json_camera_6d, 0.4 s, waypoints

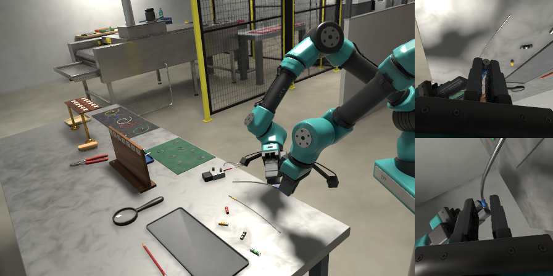R 203 124 990, -13 71 -69, 30 69 66, 20. L 233 147 931, -22 82 53, -70 26 -67, 9. Camera 673, -11 -90 -42
{"right": {"position": [0.203, 0.124, 0.990], "rotation": [-0.945, 0.125, 0.303, 0.302, 0.690, 0.658], "gripper": 0.020}, "left": {"position": [0.233, 0.147, 0.931], "rotation": [0.684, 0.517, -0.515, -0.697, 0.255, -0.670], "gripper": 0.009}}

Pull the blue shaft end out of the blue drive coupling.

{"right": {"position": [0.200, 0.138, 0.972], "rotation": [-0.944, 0.143, 0.298, 0.309, 0.700, 0.644], "gripper": 0.020}, "left": {"position": [0.233, 0.147, 0.931], "rotation": [0.684, 0.517, -0.514, -0.696, 0.256, -0.671], "gripper": 0.000}}
